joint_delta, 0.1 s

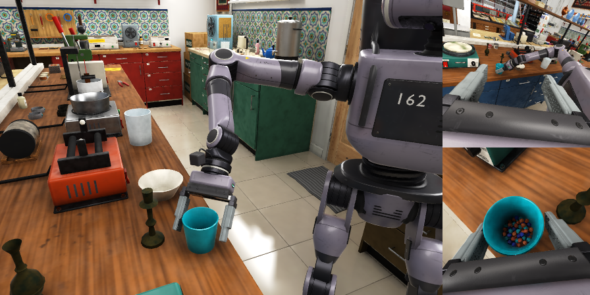R joints -51 103 26 108 -131 25 55, 506 -432 37, 71 5 -70, 6 -100 -1, 94. L joints 49 27 -2 139 -86 77 15, 312 86 375, 24 -97 -10, -96 -25 10, 94. Torso joints 362. Camera 941 -210 457, -84 -34 -42, -38 92 1

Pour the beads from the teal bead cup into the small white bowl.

R481511509492486491520460 L500500500500501500499500
